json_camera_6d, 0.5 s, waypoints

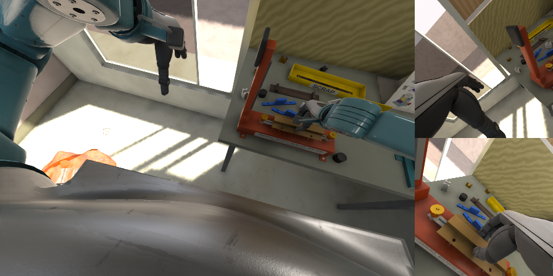R 323 -49 544, 0 44 90, 35 -84 41, 20, tips 15 28 124, 24 63 125, 6 64 125. L -77 -155 354, 0 43 90, -24 88 -42, 96, tips 15 12 123, 21 -106 124, 4 -106 125. Base. Camera 1359, 0 -43 -90
{"right": {"position": [0.323, -0.049, 0.544], "rotation": [-0.938, -0.310, 0.155, 0.346, -0.844, 0.409], "gripper": 0.020, "thumb": [0.015, 0.028, 0.124], "index": [0.024, 0.063, 0.125], "middle": [0.006, 0.064, 0.125]}, "left": {"position": [-0.077, -0.155, 0.354], "rotation": [0.972, 0.213, -0.101, -0.236, 0.877, -0.420], "gripper": 0.096, "thumb": [0.015, 0.012, 0.123], "index": [0.021, -0.106, 0.124], "middle": [0.004, -0.106, 0.125]}, "base": [0.000, 0.000, 0.000]}

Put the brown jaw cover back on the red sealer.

{"right": {"position": [0.322, -0.045, 0.553], "rotation": [-0.950, -0.284, 0.130, 0.312, -0.858, 0.408], "gripper": 0.006, "thumb": [0.016, 0.035, 0.123], "index": [0.023, 0.060, 0.124], "middle": [0.006, 0.062, 0.125]}, "left": {"position": [-0.077, -0.155, 0.354], "rotation": [0.972, 0.212, -0.102, -0.235, 0.877, -0.420], "gripper": 0.096, "thumb": [0.015, 0.012, 0.123], "index": [0.021, -0.106, 0.124], "middle": [0.004, -0.106, 0.125]}, "base": [0.000, 0.000, 0.000]}
